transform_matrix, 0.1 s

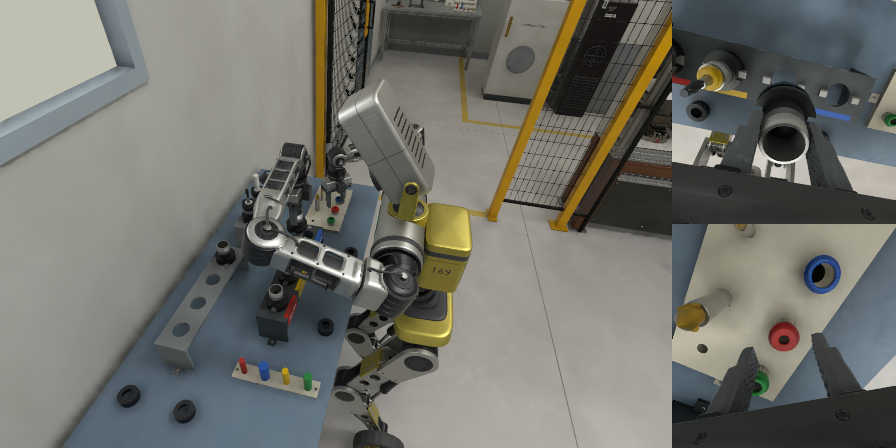R 303 -398 73, 0 0 -100, -75 -66 0, 51. L 355 -56 268, 0 0 -100, -1 -100 0, 39. Base. Camera 84 749 980, 14 -74 -66, -98 -21 3
right matrix: 0.658 -0.753 0.001 0.303 -0.753 -0.658 -0.002 -0.398 0.002 0.001 -1.000 0.073; gripper: 0.051
left matrix: 1.000 -0.014 0.003 0.355 -0.014 -1.000 0.003 -0.056 0.003 -0.003 -1.000 0.268; gripper: 0.039
base: 0.000 0.000 0.000

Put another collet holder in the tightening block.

right matrix: 0.658 -0.753 0.001 0.303 -0.753 -0.658 -0.002 -0.398 0.003 0.000 -1.000 0.069
left matrix: 1.000 -0.014 0.004 0.354 -0.014 -1.000 0.003 -0.055 0.004 -0.003 -1.000 0.270; gripper: 0.028
